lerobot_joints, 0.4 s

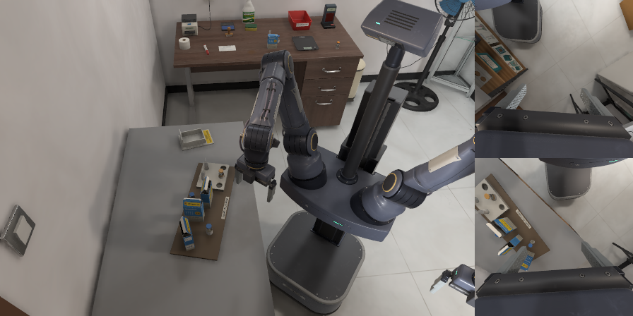R joints -6 9 12 95 -21 83 23, 402 -193 1115, 1 0 -100, 1 100 0, 110. L joints 21 4 0 90 -19 79 -18, 377 422 1088, 0 0 -100, 0 100 0, 110. Torso joints 508. Base. Camera 936 130 1930, -55 -40 -73, -59 81 0
{"right_j1.pos": -6.5, "right_j2.pos": 8.9, "right_j3.pos": 12.0, "right_j4.pos": 95.1, "right_j5.pos": -21.3, "right_j6.pos": 82.9, "right_j7.pos": 22.9, "right_grip.pos": 100, "left_j1.pos": 20.8, "left_j2.pos": 4.4, "left_j3.pos": -0.1, "left_j4.pos": 90.0, "left_j5.pos": -19.0, "left_j6.pos": 78.9, "left_j7.pos": -18.3, "left_grip.pos": 100, "t1.pos": 508.2, "forward.pos": 0.0, "left.pos": 0.0, "turn_left.pos": 0.0}

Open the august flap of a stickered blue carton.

{"right_j1.pos": 0.2, "right_j2.pos": -2.2, "right_j3.pos": 4.7, "right_j4.pos": 114.1, "right_j5.pos": -33.9, "right_j6.pos": 59.0, "right_j7.pos": 43.5, "right_grip.pos": 78, "left_j1.pos": 20.8, "left_j2.pos": 4.5, "left_j3.pos": -0.1, "left_j4.pos": 89.9, "left_j5.pos": -19.1, "left_j6.pos": 78.9, "left_j7.pos": -18.3, "left_grip.pos": 100, "t1.pos": 508.2, "forward.pos": 0.0, "left.pos": 0.0, "turn_left.pos": 0.0}
